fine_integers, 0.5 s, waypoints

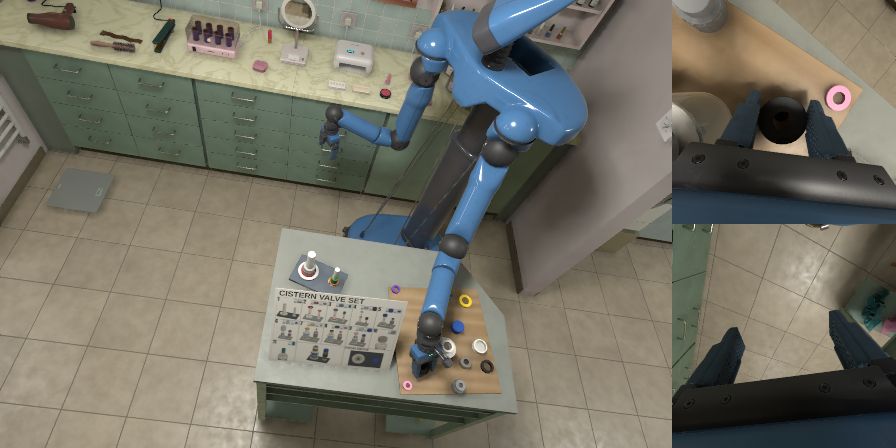R 335 -389 837, 0 0 -100, 0 100 0, 94. L 552 649 891, 5 40 -92, 99 -13 0, 50. Base. Camera 1170 714 2287, -38 -41 -83, -86 49 15
33499,-38928,83666,-4,-31414,8,9400,55194,64851,89075,-21269,-18706,-4452,5005,0,0,0

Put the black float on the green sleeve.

33498,-38943,83732,-6,-31417,9,9400,55286,64845,89185,-21275,-18701,-4474,4414,-11,-1,0
